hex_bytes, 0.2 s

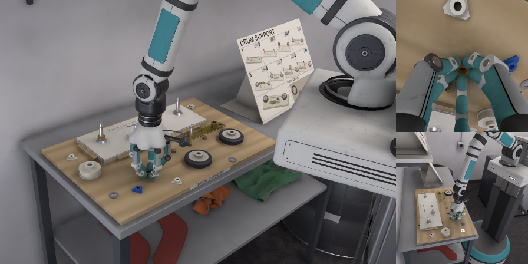R -86 717 1026, 0 100 0, -97 0 -24, 20, tips 0 -17 148, 16 -5 148, 11 15 148, -11 15 148, -15 -5 148. Base. Camera 748, 3 50 87, 100 -7 0

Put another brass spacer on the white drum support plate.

800800800800800800FC680087C7C776E8347BD7A376F7AF8527937BE84F8127BF800800800
